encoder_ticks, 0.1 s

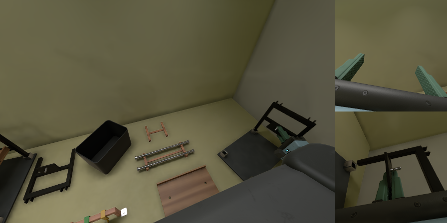R joints -21 32 33 100 -134 -13 -91, 344 -646 144, 93 -37 1, -1 0 100, 5. L joints 92 111 -34 137 -108 37 27, 405 401 619, 99 -12 -7, -14 -92 -37, 110. Torso joints 457. Base. Head -20 44. Camera 160 -28 637, 68 -25 -70, -34 -94 0
1813,2408,2420,3188,527,1899,1009,5,3095,3316,1660,3605,824,2464,2350,110,457,0,0,2048,1821,2549

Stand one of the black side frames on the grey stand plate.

1814,2411,2411,3176,525,1885,1011,0,3096,3317,1659,3604,824,2463,2349,110,457,0,0,2048,1821,2549
